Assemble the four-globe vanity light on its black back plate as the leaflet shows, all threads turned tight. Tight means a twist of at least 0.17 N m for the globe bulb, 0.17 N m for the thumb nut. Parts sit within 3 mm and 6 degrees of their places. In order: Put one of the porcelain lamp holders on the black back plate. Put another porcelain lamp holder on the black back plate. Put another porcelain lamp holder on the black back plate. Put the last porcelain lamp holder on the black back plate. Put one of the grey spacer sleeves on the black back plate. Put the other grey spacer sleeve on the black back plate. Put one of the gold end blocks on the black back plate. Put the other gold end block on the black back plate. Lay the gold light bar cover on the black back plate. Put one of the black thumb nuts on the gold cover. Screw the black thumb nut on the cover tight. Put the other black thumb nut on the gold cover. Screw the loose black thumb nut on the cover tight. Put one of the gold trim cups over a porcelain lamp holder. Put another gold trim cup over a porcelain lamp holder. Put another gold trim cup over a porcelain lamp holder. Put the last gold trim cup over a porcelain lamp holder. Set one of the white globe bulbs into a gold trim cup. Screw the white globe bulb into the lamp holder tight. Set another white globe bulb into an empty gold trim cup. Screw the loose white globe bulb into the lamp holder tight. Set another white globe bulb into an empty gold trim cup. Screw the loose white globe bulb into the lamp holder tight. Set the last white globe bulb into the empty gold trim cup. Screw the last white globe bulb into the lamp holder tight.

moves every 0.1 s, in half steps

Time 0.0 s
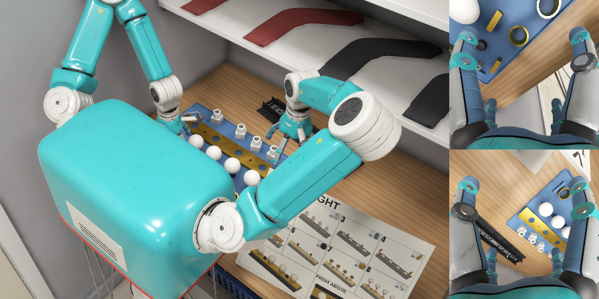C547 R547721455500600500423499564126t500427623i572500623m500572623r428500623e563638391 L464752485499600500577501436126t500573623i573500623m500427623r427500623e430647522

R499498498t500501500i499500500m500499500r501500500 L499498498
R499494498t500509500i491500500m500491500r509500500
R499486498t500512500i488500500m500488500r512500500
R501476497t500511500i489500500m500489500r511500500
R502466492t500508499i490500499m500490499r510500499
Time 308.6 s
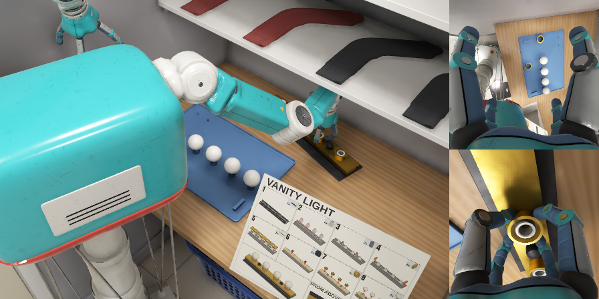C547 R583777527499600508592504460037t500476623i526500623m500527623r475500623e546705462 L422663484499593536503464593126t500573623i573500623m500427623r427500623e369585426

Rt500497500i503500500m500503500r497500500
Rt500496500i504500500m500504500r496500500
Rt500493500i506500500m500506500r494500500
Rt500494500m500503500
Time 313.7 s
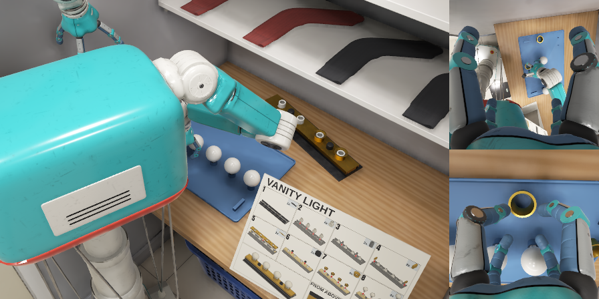C547 R470771493497600496487504599051t500468623i532500623m500532623r468500623e538714465 L422663484499593536503464593126t500573623i573500623m500427623r427500623e368585425

Re507524508 Le493526492
Re505526509 Le493528492
Re505526509 Le493528492
R500498500e502524508 Le494524494
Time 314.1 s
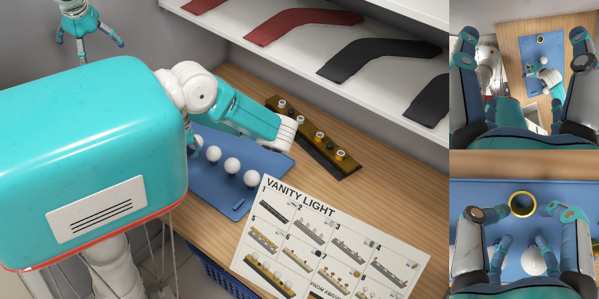C547 R470771493497600496487504599051t500468623i532500623m500532623r468500623e539719467 L423663484500593536503464593126t500573623i573500623m500427623r427500623e367591424

Re501518506 L499498498e497518495
Le499510498
R500498500
hold
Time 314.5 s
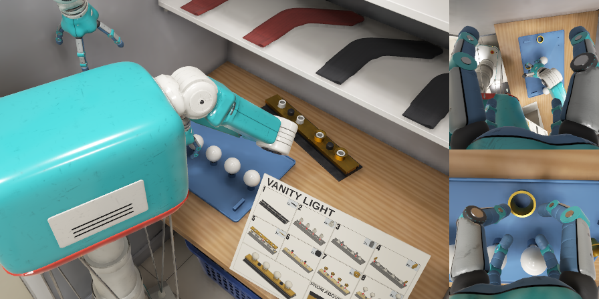C547 R470771493497600496487504599051t500468623i532500623m500532623r468500623e540722468 L422662484499593536503464593126t500573623i573500623m500427623r427500623e366594423

hold
hold
R497512495t500498500i501500500m500501500r499500500
R497526490
R496538484t500499500
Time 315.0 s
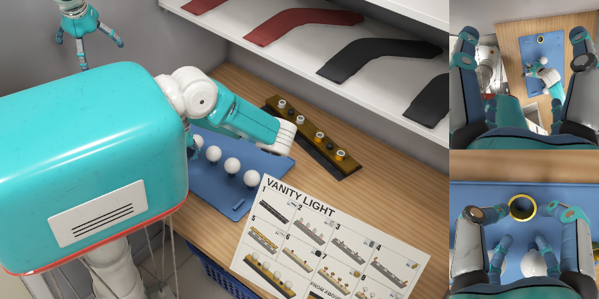C547 R470774492497600496487504599052t500467623i532500623m500533623r468500623e539723467 L422663484499593536503464593126t500573623i573500623m500427623r427500623e366594423

R495544482501500502500
R495540487
R498530492
R500514496
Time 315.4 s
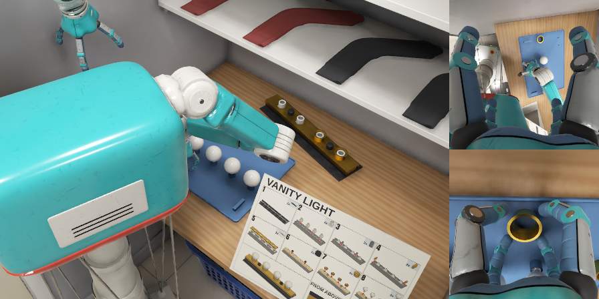C547 R469783489497600496487503599053t500467623i533500623m500533623r467500623e538725463 L422663484499593536503464593126t500573623i573500623m500427623r427500623e366594423

R500502500
hold
hold
Rt500505500i495500500m500496500r504500500
Rt500506500m500495500r505500500
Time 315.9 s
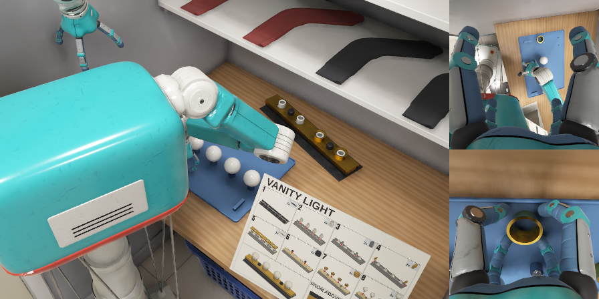C547 R469784489496600496487503599049t500469623i531500623m500532623r469500623e538725463 L422663484499593536503464593126t500573623i573500623m500427623r427500623e366594423

Rt500506500i495500500r505500500
Rt500506500i495500500m500495500r505500500
Rt500506500i495500500m500495500r505500500
Rt500506500i495500500m500495500r505500500
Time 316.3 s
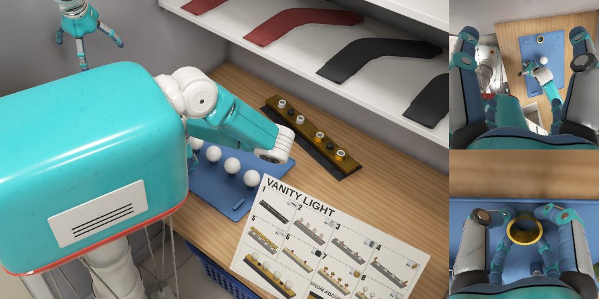C547 R469783489496600496487503599038t500476624i526500624m500527623r474500623e538725463 L422663484499593536503464593126t500573623i573500623m500427623r427500623e366594423

Rt500501500i494500500m500499500r505500500
Rt500504498i495500498m500496498r504500498
Rt500508497i489500496m500489496r510500496
Rt500513494i484500492m500483493r516500493
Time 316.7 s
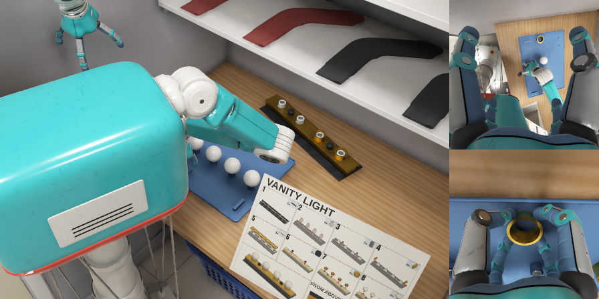C547 R469783489496600496487503599036t500477623i524500623m500526623r475500623e538725463 L422663484499593536503464593126t500573623i573500623m500427623r427500623e366594423

R499496498i483500492m500482493r517500493
R500484500
R502470503500502500500i484500493
R511452512500508500500
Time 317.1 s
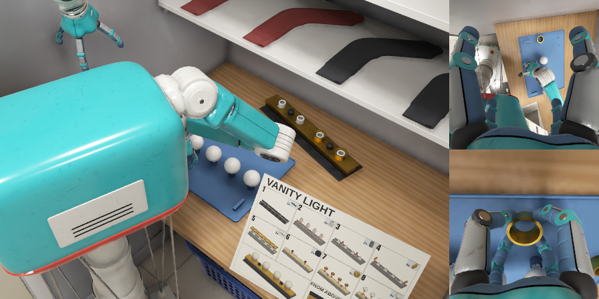C547 R469779490496600496488503599034t500478623i524500623m500525623r476500623e538724464 L422663484499593536503464593126t500573623i573500623m500427623r427500623e366594423

R523438521501514497500
R537432534503522496500
R549434546503530496500
R555450550502532495500
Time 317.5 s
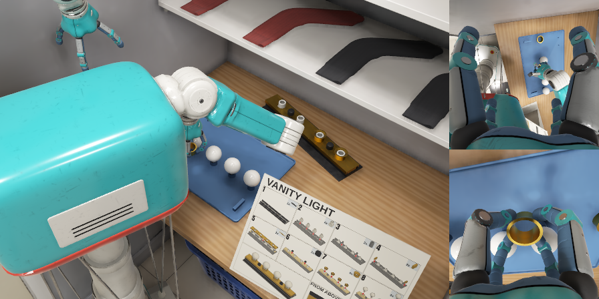C547 R478766498498600498507502600034t500478623i524500623m500525623r476500623e543719466 L422663484499593536503464593126t500573623i573500623m500427623r427500623e366594423

R559466552503534494500
R560484551504536495500
R561496548503536498500
R563500547503534498500
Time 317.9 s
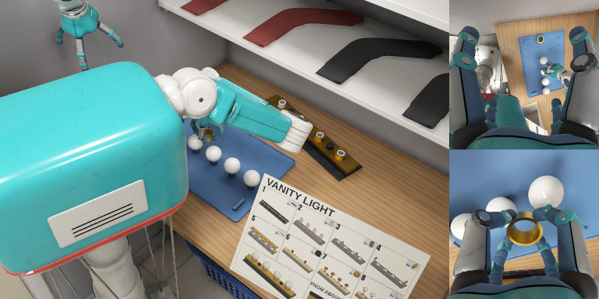C547 R491763510501600500533500594034t500478623i524500623m500525623r476500623e547714464 L422663484499593536503464593126t500573623i573500623m500427623r427500623e366594423

R563502547503534498500
R565502546503534498500
R566502541503534498500
R567502538503534498500
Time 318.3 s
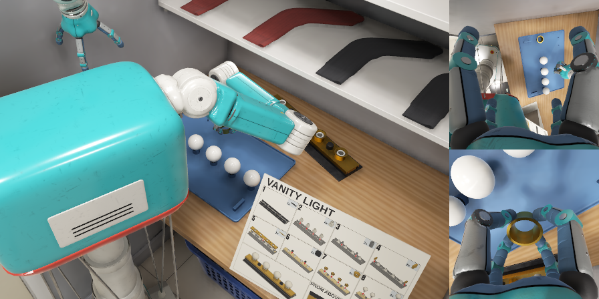C547 R505764520502600502556497583034t500478623i524500623m500525623r476500623e549712461 L422663484499593536503464593126t500573623i573500623m500427623r427500623e366594423

R568504536503534498500
R571504534503536501500
R570502532503536501500
R574502530503534501500
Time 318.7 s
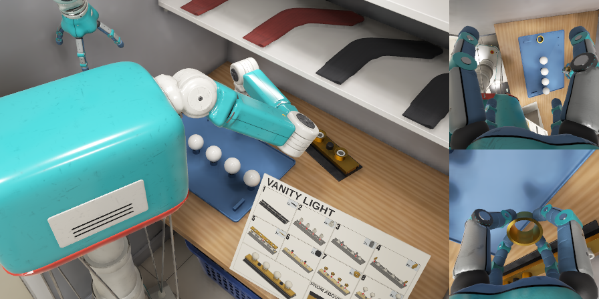C547 R520765528502600503576497564034t500478623i524500623m500525623r476500623e550712459 L422663484499593536503464593126t500573623i573500623m500427623r427500623e366594423

R573502528504534500500
R574504526503534501500
R575504525503534501500
R575504525504534503500
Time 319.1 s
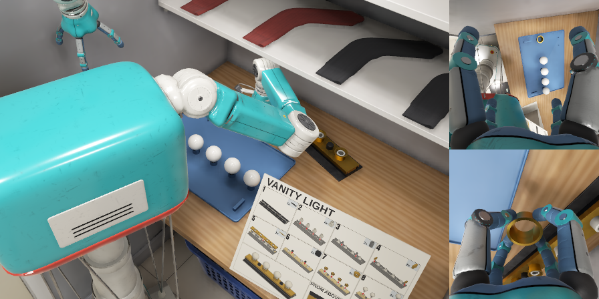C547 R536766534501600504591497542034t500478623i524500623m500525623r476500623e550712459 L422663484499593536503464593126t500573623i573500623m500427623r427500623e366594423

R574504526502534503500
R573504524502534503500
R574504526502536503500
R574506526502536503500
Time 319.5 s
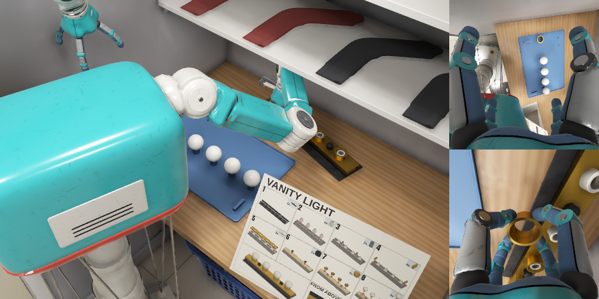C547 R552768540498600505599501517034t500478623i524500623m500525623r476500623e549712463 L422663484499593536503464593126t500573623i573500623m500427623r427500623e366594423

R571506525500534504500
R566504525500532504500
R558504523499528503500
R543502515501520502500
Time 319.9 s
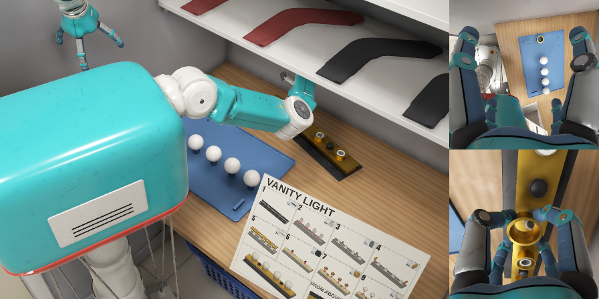C547 R566769546496600506600504494034t500478623i524500623m500525623r476500623e547710472 L422663484499593536503464593126t500573623i573500623m500427623r427500623e366594423

R527500508501512502500
R513498502
R503498501
hold
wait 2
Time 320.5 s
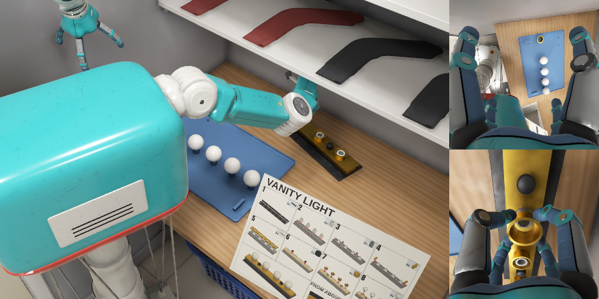C547 R569770547496600506599505490034t500478623i524500623m500525623r476500623e547709475 L422663484499593536503464593126t500573623i573500623m500427623r427500623e366594423

R501502497496502497500
R501506497495502496500
R501506497i484501494m499483494r516501493
R499508498
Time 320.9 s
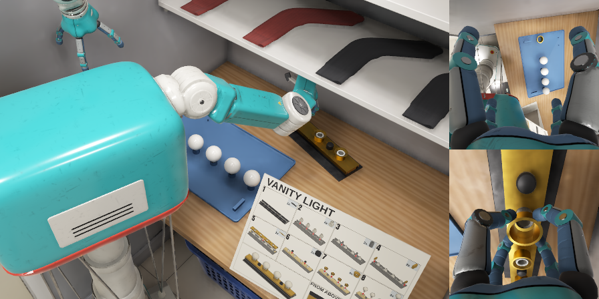C547 R569771547498600504599503489034t500478623i524500623m500525623r476500623e547709475 L422663484499593536503464593126t500573623i573500623m500427623r427500623e366594423

R499508498i484501494m499483494r516501493
R500508500i484501493m499483493r516501493
R500508500
R500508500
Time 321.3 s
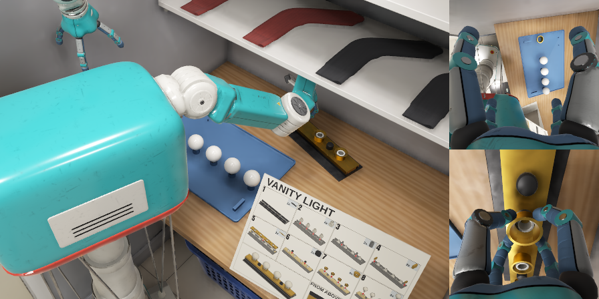C547 R569773547498600504599503489034t500478623i524500623m500525623r476500623e546710476 L422663484499593536503464593126t500573623i573500623m500427623r427500623e366594423

R500506500
R500506500i484501493m499483493r516501493
R499508498i484501493m499483493r516501493
R501508497i484501493m499483493r516501493
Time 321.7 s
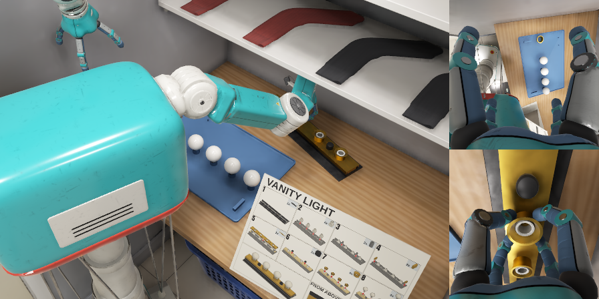C547 R569775547498600504599503490034t500478623i524500623m500525623r476500623e545711476 L422663484499593536503464593126t500573623i573500623m500427623r427500623e366594423

R502508499498500501500i484501493m499483493r516501493
R500506500i484501493m499483493r516501493
Ri484501493m499483493r516501493
R499502498i484501494m499483493r516501493
Rt500511496i484501494m499483493r516501493
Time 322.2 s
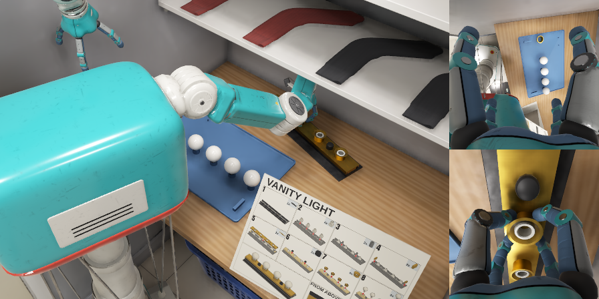C547 R569777547498600504599503490034t500478623i524500623m500525623r476500623e544711477 L422663484499593536503464593126t500573623i573500623m500427623r427500623e366594423

Ri484501494m499483493r516501493
R500498500i484501493m499483493r516501493
Ri484502493m499483493r516501493
Ri484502493m499483493r516502493
Ri484502493m499483493r516502493
Ri484502493m499483493r516502493
